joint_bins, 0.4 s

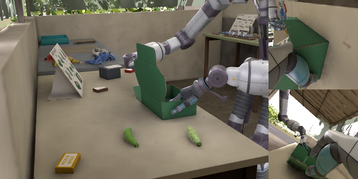R joints 12 48 -8 84 134 -77 -100, 512 -341 862, 15 72 -68, 13 67 73, 34, tips 22 24 156, 30 79 155, 6 79 155. L joints 32 40 -50 107 44 -34 -81, 632 58 812, 82 -8 -57, 22 96 19, 5, tips 16 -37 153, 28 -63 153, 6 -61 151. Torso joints 547. Base. Camera 1411 1058 1285, -48 -83 -28, -86 51 -3

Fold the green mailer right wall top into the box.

137 114 125 89 141 99 104 48 128 132 127 128 128 128 128 128 128 128 128 128 128 128 128 128 0 128 128 128 128 128 128 128 128 128 128 128 128 128
